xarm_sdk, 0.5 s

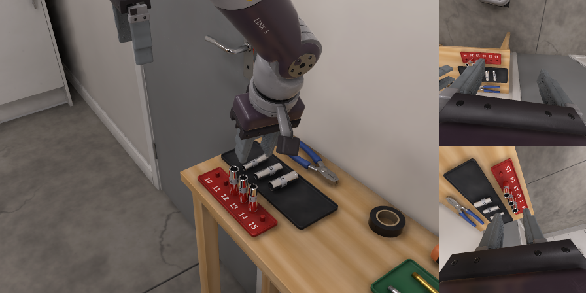R 522 64 171, -1 34 -94, -100 6 3, 36. L 398 268 304, 0 0 -100, 0 100 0, 94. Camera 232 -436 607, 33 73 -60, 90 -43 -3
right.set_servo_cartesian([521.6, 63.9, 171.1, 178.0, 19.7, -94.4])
right.set_gripper_position(329)
left.set_servo_cartesian([397.5, 268.3, 303.9, -180.0, -0.1, 180.0])
left.set_gripper_position(850)

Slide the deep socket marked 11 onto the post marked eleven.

right.set_servo_cartesian([532.6, 85.7, 111.8, 180.2, 22.1, -82.4])
left.set_servo_cartesian([397.5, 268.5, 303.8, -180.0, -0.1, 180.0])
